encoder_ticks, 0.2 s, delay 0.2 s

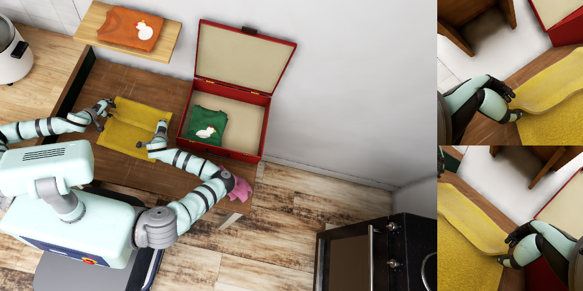R joints 59 47 -69 118 31 -88 119, 520 -79 841, 33 16 -93, 94 0 33, 26, tips 13 20 104, 18 58 105, 4 59 105. L joints 44 57 -52 117 27 -64 100, 543 156 844, 32 -27 -91, -94 0 -33, 25, tips 13 -20 104, 18 -58 105, 4 -58 105. Torso joints 210. Base. Camera -6 -322 2036, 40 -2 -92, 23 -97 12
2723,2584,1258,3396,2399,1047,3402,26,13,20,104,18,58,105,4,59,105,2550,2696,1460,3380,2358,1323,3188,25,13,-20,104,18,-58,105,4,-58,105,210,0,0,2048

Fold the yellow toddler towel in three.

2732,2577,1273,3422,2509,969,3400,32,12,17,104,18,62,105,4,61,105,2576,2698,1450,3423,2471,1196,3197,32,13,-17,104,18,-62,105,4,-62,105,210,0,0,2048
